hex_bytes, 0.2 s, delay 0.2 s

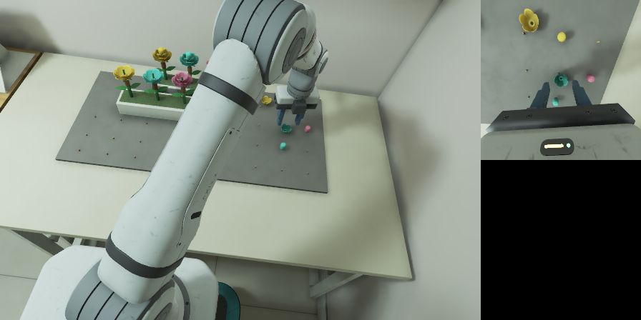R 200 674 580, 0 100 0, 100 0 9, 45. Base. Camera 738, 7 84 54, 100 -8 0

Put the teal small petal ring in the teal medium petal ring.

7F57F58A98008008009E5800800800
